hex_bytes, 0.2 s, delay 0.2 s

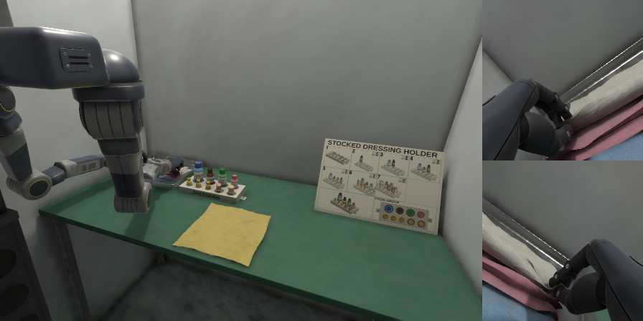R -310 506 1147, 12 81 57, 21 -59 78, 0, tips 13 41 123, 25 49 125, 6 57 123, -10 43 56, -22 42 51. L -494 507 1217, 19 81 56, -27 59 -76, 0, tips 16 -41 122, 23 -56 124, 6 -55 124, -10 -43 56, -22 -42 51. Base. Camera 541, 1 36 93, 100 -3 0

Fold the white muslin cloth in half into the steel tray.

800800800800800800FFF8008008008008008008008008008008008008008008008037C37EF800812817FFF800800800800800800800800800800800800800800800800800800
